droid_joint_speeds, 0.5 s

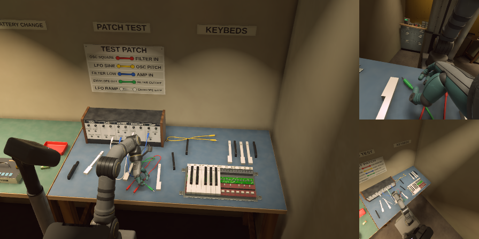R joints 5 22 -2 92 -20 109 -158, 350 -133 29, -16 -53 -83, -96 29 -1, 10, tips 14 23 91, 15 56 92, 5 36 62. Torso joints 378. Base. Camera -794 -384 1244, 81 6 -58, 7 -100 0

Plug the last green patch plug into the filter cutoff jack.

[0.04, 0.11, -0.05, 0.08, 0.00, -0.13, 0.16, 0.87, 0.000, 0.000, 0.000, 0.000, 0.000, 0.000, 0.000, 0.000, 0.000, 0.000, 0.000, 0.000, 0.000]
